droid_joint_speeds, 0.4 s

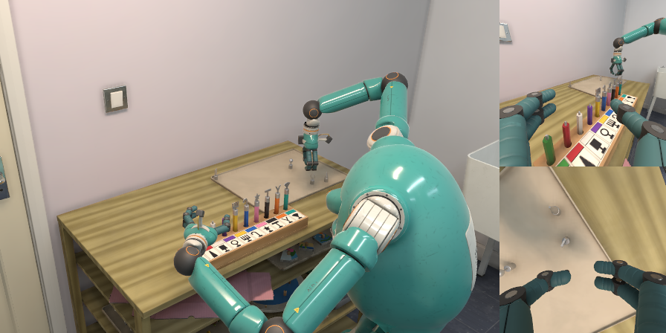R joints 75 113 -76 117 102 -68 -97, 345 -471 96, -1 1 -100, -46 89 1, 29, tips 0 -24 129, 12 22 131, -12 22 130. L joints 37 50 -14 99 -50 55 -164, 499 121 185, 18 -98 -5, -98 -18 -7, 80, tips 0 50 145, 12 -48 147, -12 -48 147. Torso joints 452. Base. Camera -15 1279 977, 29 -85 -45, -94 -34 3

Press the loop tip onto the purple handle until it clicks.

[-0.19, 0.03, -0.17, -0.17, 0.02, 0.29, -0.03, 0.77, 0.000, 0.000, 0.000, 0.000, 0.000, 0.000, 0.000, 0.000, 0.000, 0.00, 0.00, 0.00, 0.00, 0.00, 0.00, 0.00, 0.37, 0.000, 0.000, 0.000, 0.000, 0.000, 0.000, 0.000, 0.000, 0.000, 0.000, 0.000, 0.000, 0.000]
